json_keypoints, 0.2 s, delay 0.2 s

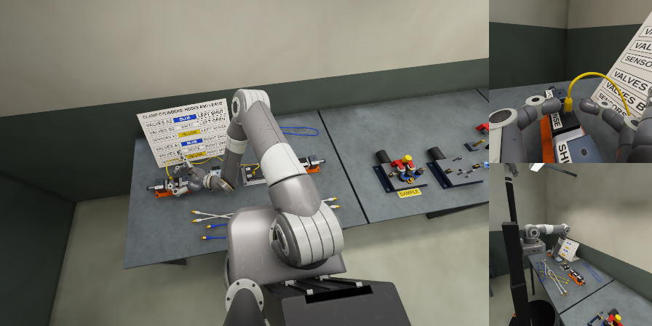R 435 444 97, 30 94 -16, 95 -31 1, 28, tips 0 -27 157, 30 124 157, 0 24 160, -30 122 159. Base. Head -7 62. Camera 4 149 976, 47 -6 -88, -13 -99 0
{"arm": {"points": [398.4, 330.9, 115.5, 412.0, 450.9, 96.2, 457.6, 436.3, 96.9], "thumb": [0.0, -26.9, 157.4], "index": [30.3, 124.3, 157.3], "middle": [0.0, 24.3, 160.2], "ring": [-30.3, 122.3, 158.7]}, "base": [0.0, 0.0, 0.000], "head": [-0.127, 1.082]}

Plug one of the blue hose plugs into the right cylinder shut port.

{"arm": {"points": [370.6, 298.4, 198.0, 403.2, 413.2, 171.1, 445.2, 391.7, 171.8], "thumb": [0.0, -26.1, 158.4], "index": [30.3, 124.3, 157.1], "middle": [0.0, 25.0, 160.2], "ring": [-30.3, 124.5, 156.6]}, "head": [-0.130, 1.081]}
